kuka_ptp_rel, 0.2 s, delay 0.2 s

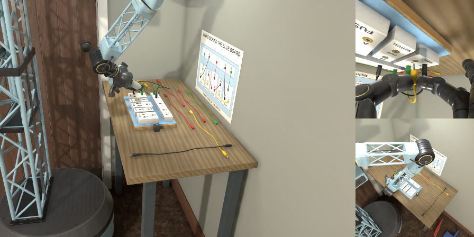R joints 31 93 0 126 -53 -68 -134, 415 18 84, 55 53 -65, -71 70 -4, 3, tips 0 -14 158, 30 94 177, 0 12 162, -30 94 177. Torso joints 900. Camera 265 -1342 616, 24 86 -44, 97 -23 8

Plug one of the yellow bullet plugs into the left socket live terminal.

GRIP(0.0)
